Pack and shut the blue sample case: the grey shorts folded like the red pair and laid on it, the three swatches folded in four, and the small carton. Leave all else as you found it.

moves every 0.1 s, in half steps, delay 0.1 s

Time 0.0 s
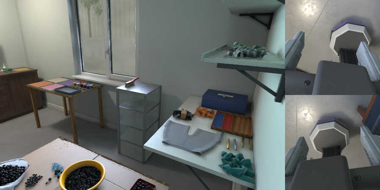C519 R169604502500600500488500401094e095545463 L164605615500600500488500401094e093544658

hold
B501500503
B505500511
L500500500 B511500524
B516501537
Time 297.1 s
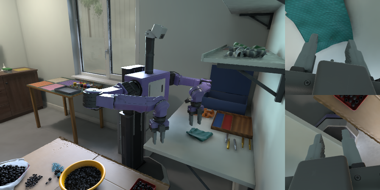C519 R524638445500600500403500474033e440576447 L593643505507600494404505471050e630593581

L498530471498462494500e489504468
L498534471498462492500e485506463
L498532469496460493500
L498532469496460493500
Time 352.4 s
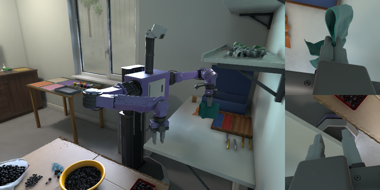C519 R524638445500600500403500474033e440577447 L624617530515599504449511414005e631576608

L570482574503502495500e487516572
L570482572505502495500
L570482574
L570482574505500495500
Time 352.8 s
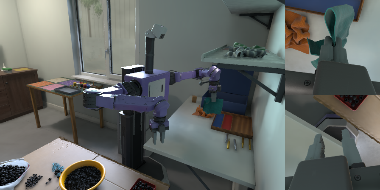C519 R524638445500600500403500474033e440576447 L637614543518598505449514415005e629578621

L570482574505502495500
L570482572
L570482572503502495500
L570482572503502495500
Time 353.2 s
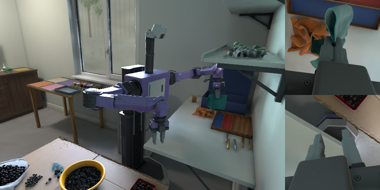C519 R524638445500600500403500474033e440576447 L649611557520598507448516416005e625579631

L570482574503502495500
L570482574505502495500
L570484574
L574488571505500495500
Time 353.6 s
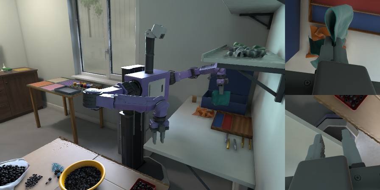C519 R524638445500600500403500474033e440576447 L661608570522597508447519417005e621581639

L578492572505500495500
L580496571504500493500
L580498571504502493500
L580498571504502493500
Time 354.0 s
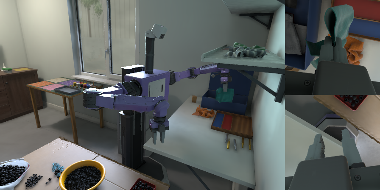C519 R524638445500600500403500474033e440576447 L675606583525596510448522418005e618582643

L580496573506500492500
L582496571506500492500
L582496571504500493500
L582496571504502493500
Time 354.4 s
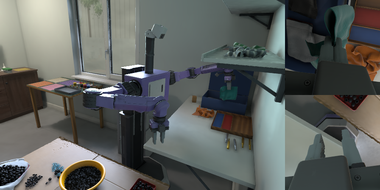C519 R524638445500600500403500474033e440576447 L689606596528595513448527419005e617582644

L582496571504502493500e508504492
L581496569506502490500e511504487
L579500569e512504484
L574512565506500490500
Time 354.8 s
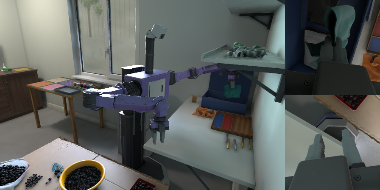C519 R524638445500600500403500474033e440577447 L703606609532594515449530420005e618582643

L567528560
L562540558506500490500
L560544558506502492500
L561544556506502492500
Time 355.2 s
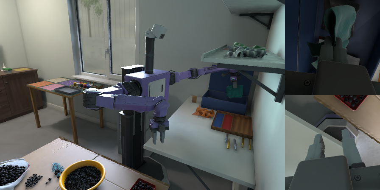C519 R524638445500600500403500474033e440576447 L715610620535592517450534420005e620583640

L561542556504502493500
L561542554504500493500
L558544552506502492500
L545552542506500492500
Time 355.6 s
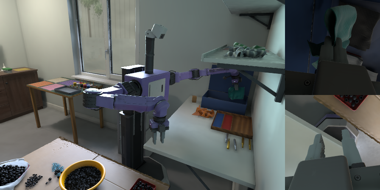C519 R524638445500600500403500474033e440576447 L725618631539590519451538422005e623583636

L529558531509500493500
L517564522509498495500
L511564518
L503560503502498501500
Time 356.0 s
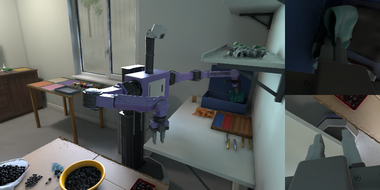C519 R524638445500600500403500474033e440576447 L731629637541588524452543424005e625585633

L494552485497498505500
Re500498500 L483544467495498512500e504516493
L473540456492498515500
L469548446488498518500
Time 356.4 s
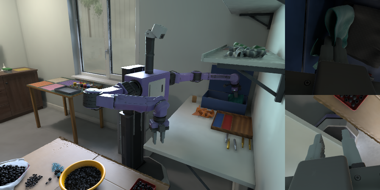C519 R524638445500600500403500474033e440576447 L729638634537590523451540423005e625587631

L466556443486496516500
L466564443486498516500
L467562447487498514500
L478542465492500510500
